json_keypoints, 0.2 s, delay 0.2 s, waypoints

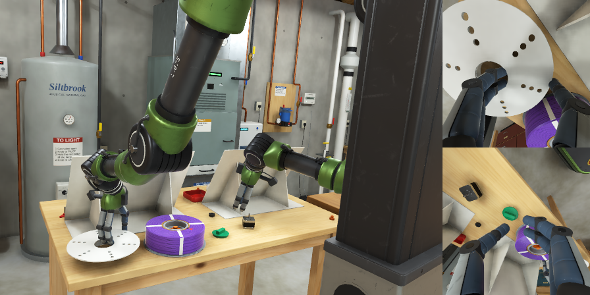R 480 -200 1002, 31 3 -95, -66 73 -19, 22, tips 0 -20 145, 12 19 147, -12 19 146. L 633 161 908, -1 2 -100, 56 -83 -2, 69, tips 0 63 146, 12 -23 150, -12 -23 150. Base. Camera -352 569 1379, 77 -62 -17, -62 -78 7
{"right": {"points": [443.5, -203.6, 1115.7, 494.2, -215.8, 1005.5, 466.6, -185.1, 997.5], "thumb": [0.0, -20.0, 145.4], "index": [11.5, 19.2, 146.8], "middle": [-11.5, 19.2, 146.3]}, "left": {"points": [634.5, 159.2, 1028.3, 658.2, 124.0, 907.4, 608.6, 198.3, 909.1], "thumb": [0.0, 63.4, 145.5], "index": [11.5, -23.3, 150.4], "middle": [-11.5, -22.8, 150.3]}, "base": [0.0, 0.0, 0.000]}

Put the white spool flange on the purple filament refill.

{"right": {"points": [442.1, -202.6, 1116.3, 492.7, -215.2, 1006.2, 465.7, -184.4, 998.2], "thumb": [0.0, -19.4, 145.4], "index": [11.5, 19.3, 146.7], "middle": [-11.5, 18.5, 146.2]}, "left": {"points": [614.4, 85.6, 1088.3, 634.5, 56.5, 967.6, 592.8, 118.7, 968.9], "thumb": [0.0, 53.3, 146.8], "index": [11.5, -16.0, 148.4], "middle": [-11.5, -15.7, 148.4]}, "base": [-0.3, 0.2, 0.000]}
